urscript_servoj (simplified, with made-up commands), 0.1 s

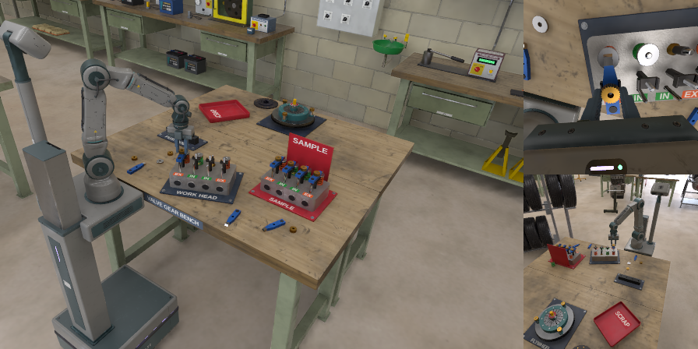R joints 30 2 -3 122 0 57 -56, 363 -193 1135, -1 0 -100, 40 -91 -1, 28. Torso joints 589. Base. Camera -781 -1297 2050, 72 42 -55, 54 -84 6
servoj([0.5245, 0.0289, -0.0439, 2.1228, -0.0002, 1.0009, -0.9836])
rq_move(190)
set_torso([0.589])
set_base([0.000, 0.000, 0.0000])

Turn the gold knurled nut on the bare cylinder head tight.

servoj([0.4516, 0.0294, -0.1203, 2.1235, 0.0034, 0.9964, -0.9883])
rq_move(218)
set_base([0.000, 0.000, -0.0001])
